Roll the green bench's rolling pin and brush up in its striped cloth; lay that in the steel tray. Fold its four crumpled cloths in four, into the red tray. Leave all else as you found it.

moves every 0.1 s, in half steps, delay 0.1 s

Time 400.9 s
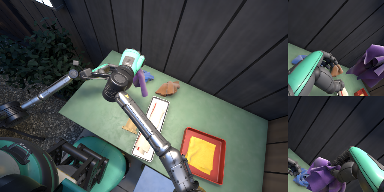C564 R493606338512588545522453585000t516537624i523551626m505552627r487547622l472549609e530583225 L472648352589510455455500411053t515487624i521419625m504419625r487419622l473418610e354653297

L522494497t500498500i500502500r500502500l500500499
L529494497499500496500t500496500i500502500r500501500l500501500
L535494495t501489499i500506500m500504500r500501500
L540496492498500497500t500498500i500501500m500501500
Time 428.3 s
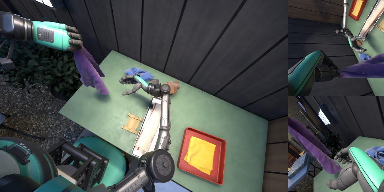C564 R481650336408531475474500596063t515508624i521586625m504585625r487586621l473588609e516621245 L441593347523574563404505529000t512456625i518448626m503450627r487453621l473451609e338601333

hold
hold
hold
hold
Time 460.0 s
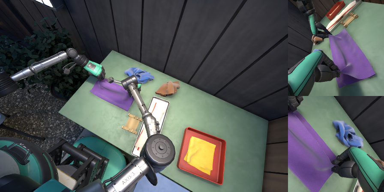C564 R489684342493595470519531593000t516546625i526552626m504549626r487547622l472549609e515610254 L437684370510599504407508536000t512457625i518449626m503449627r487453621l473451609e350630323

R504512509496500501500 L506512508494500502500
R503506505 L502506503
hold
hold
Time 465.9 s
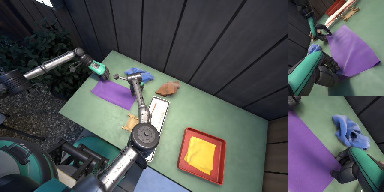C564 R493693349493593463519538591016t515531624i522563626m504561625r487564622l472566610e505614264 L438693376510600500408509537014t515467624i521438625m504438625r487439621l472436610e364629324

Rt500499500i500501500 Lt500502500i500499500
hold
Ri500499500
hold
R503500501 L498500501
R508500502 L493498504
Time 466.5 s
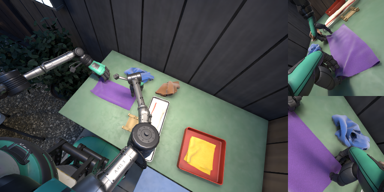C564 R493693349493593463519538591023t515528624i521566625m504566625r487566622l473568610e505614264 L438693376509600500408509537021t515472624i521435625m504435625r487435621l473433609e364629324

R512498504 L488498508
R516496506 L484498508
R516496506 L484496508
R515494504503500501500 L486494507501500502500
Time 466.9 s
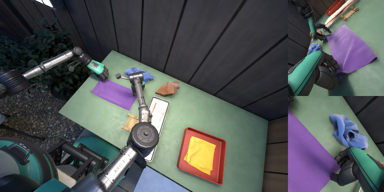C564 R496693350493593463519538591023t515528624i521566625m504566625r487566622l473568610e504614265 L436693378510600500408509537021t515472624i521435625m504435625r487435621l473433609e363628325

R513492501504498499500 L489490505503500501500
R512488499504496499500e515488494 L491488501506500501500
R506482498504496499500 L491482501506498501500
R504476499504496499500 L493478500506498501500
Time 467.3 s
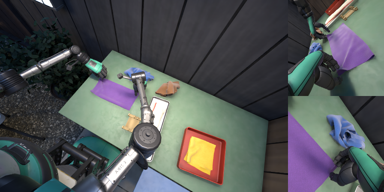C564 R498691350493593465517536592023t515528624i521566625m504566625r487566622l473568610e506613264 L433691379509600503407507537021t515472624i521435625m504435625r487435621l473433609e360628325

R503476498504496499500 L494476502e476490504
R503478498 L496478498503500501500
R502480499502498499500 L498480497503500501500
R500484500 L499486498503500501500
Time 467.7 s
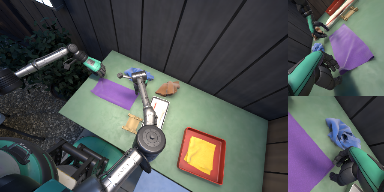C564 R499687350495594467516533593023t515528624i521566625m504566625r487566622l473568610e509611262 L432686379508599505407506537021t515472624i521435625m504435625r487435621l473433609e355627326

R500492500500498500500 L500492500
L500496500
hold
hold
R497494499503496501500t500495500i500505500m500505500r500506500l500506500 L498492497503500501500t500505500i500495500m500494500r500494500l500494500
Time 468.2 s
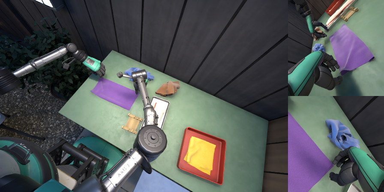C564 R499685350495594468515533593023t515528624i521566625m504566625r487566622l473568610e510610261 L432685379508599506407505536021t515472624i521435625m504435625r487435621l473433609e354627326

R494490499503490501500t500489500i500511500m500511500r500510500l500511500 L497484495503498501500t500511500i500489500m500489500r500489500l500489500
R491484497504484499500t500485500i500515500m500515500r500514500l500512499 L494474492506496501500t500514500i500486500m500486500r501489500l500486500
R488480496506478501500t500485500i500515500m500514500r500515500l500512500 L492466488507494500500m500490500r500490500
R483476497507474503500i500509500 L490458485510494500500
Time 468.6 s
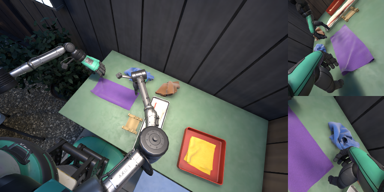C564 R498683350498595470507530595049t515516625i521579625m504579625r487578622l473580609e511610260 L431681378507599510406504535045t515483624i521423625m504423625r488424621l473420609e350627325

R481476496508472502500 L489454483512492499500
R476478497508470502500l500503500 L488450482512492499500
R475480495508468502500 L487452480512492499500
R473482496508468502500 L487452480512492499500
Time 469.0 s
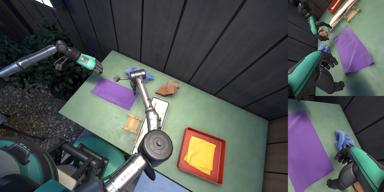C564 R494679350502597475489526596062t515508624i521585625m504585625r487586622l472587610e513609258 L429673375507598517405501530051t515486624i521420625m504420625r487420621l473417609e340625324

R473486496508468502500l500501499 L487452480512492499500
R471492496507470503500l500502499 L485452481509492499500
R469494494505470504500 L484452480509492499500
R468494495506470505500l499502499 L484452480509490499500
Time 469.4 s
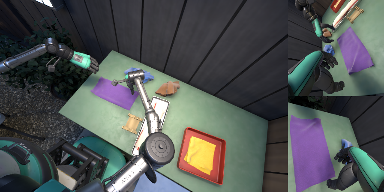C564 R488676349507598482465519592062t515508624i521585625m504585625r487586622l473587610e515609256 L426662371506596526403500524051t515486624i521420625m504420625r487420621l473417609e331622322

R466496496506468505500e499502498 L483452478511490498500
R463498496506468505500e497502502 L480454477511490498500
R461496495506470505500 L480454477509490499500
R459496496507470507500 L481454479509490499500
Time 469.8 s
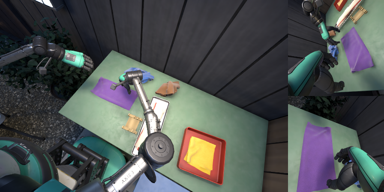C564 R481675349507599488445514582062t515508624i521585625m504585625r487586622l473585610e514610256 L422652367505594534401500517051t515486624i521420625m504420625r487420621l473417609e323618320

R457498498508470504500 L481454479509490499500
R458498499508468504500 L481456479510490500500
R458500499506468505500 L482456481512488499500
R460508501504470507500 L482458484511488498500
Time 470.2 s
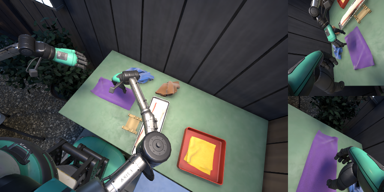C564 R473675348506600494429508570062t515508624i521585625m504585625r487586622l473585610e513612257 L419643363504591540401499511051t515486624i521420625m504420625r487420621l473417609e317613318

R459514504506470508500 L483460485509488499500
R463516506504472507500 L484464487508490502500
R466518504502476506500 L487468487508490502500
R475514502502482506500 L490476492506492501500
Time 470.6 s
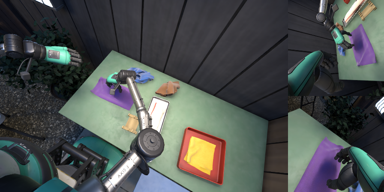C564 R464678349502600499414502552062t515508624i521585625m504585625r487586622l473585610e508616260 L415634360500588548400499501051t515486624i521420625m504420625r487420621l473417609e312609316

R482510502502488503500 L492484496504494499500
R491506501501494502500 L498490497
hold
hold
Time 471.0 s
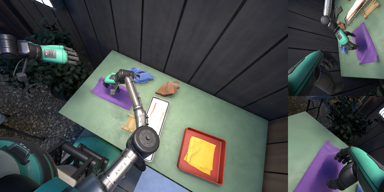C564 R460680350499600500411500545062t515508624i521585625m504585625r487586622l473585610e504618262 L413631359499586550400500498051t515486624i521420625m504420625r487420621l473417609e311607316

L500500500
hold
R500504500
R500510500
R500516500502498499500
R500520500
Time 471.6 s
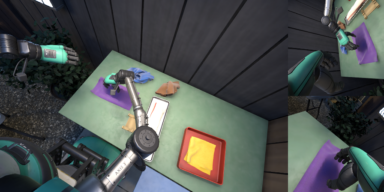C564 R460681350499600500411500545062t515508624i521585625m504585625r487586622l473585610e504618263 L413631359499587550400500498051t515486624i521420625m504420625r487420621l473417609e311607316

R499524498500498500500
R499528498
R499530498500498500500e491506504
R500530500
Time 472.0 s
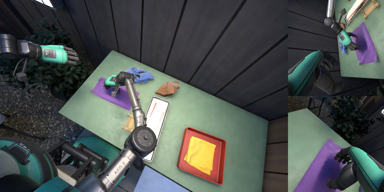C564 R460685350500600500410500544062t515508624i521585625m504585625r487586622l473585610e502621263 L413631359499587550400500498051t515486624i521420625m504420625r487420621l473417609e311607316

R500526500
R499524498500498500500
R499518498
R500512500
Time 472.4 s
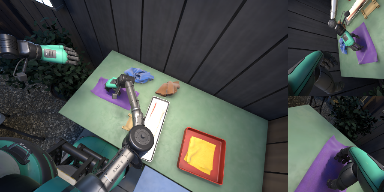C564 R460692350500600500410500543062t515508624i521585625m504585625r487586622l473585610e500622264 L413631359499587550400500498051t515486624i521420625m504420625r487420621l473417609e311607316

R500506500
hold
hold
hold
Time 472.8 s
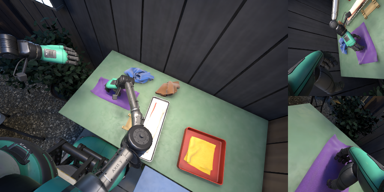C564 R460694350500600500409500542062t515508624i521585625m504585625r487586622l473585610e499623264 L413631359499587550400500498051t515486624i521420625m504420625r487420621l473417609e311607316

R502500499
R500504500
R500506500
R500508500
R500508500
R500508500
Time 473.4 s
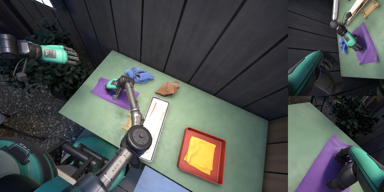C564 R460695350500600500409500542062t515508624i521585625m504585625r487586622l473585610e499623264 L413631359499587550400500498051t515486624i521420625m504420625r487420621l473417609e311607316

R500508500
Rm500501501
Ri500501500
R502508499m500502501
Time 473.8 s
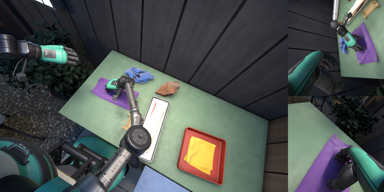C564 R460695350500600501409499542062t515507624i521585625m504584625r487586622l473585610e498624264 L413631359499587550400500498051t515486624i521420625m504420625r487420621l473417609e311607316

Rt500501500
R501510497499500498500
hold
Rm500503501
R502508499t500506500i500495500m500495501r500494500l499500499
Rt500511500i500489500m500489500r500489500l499494499
